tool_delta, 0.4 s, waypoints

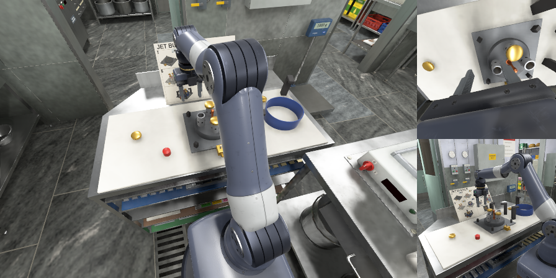R -72 462 589, 0 100 0, 94 0 35, 63. Base. Head -14 52. Camera 647, 0 79 61, 100 0 0

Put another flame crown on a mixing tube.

R506357508500500468500 B500500500
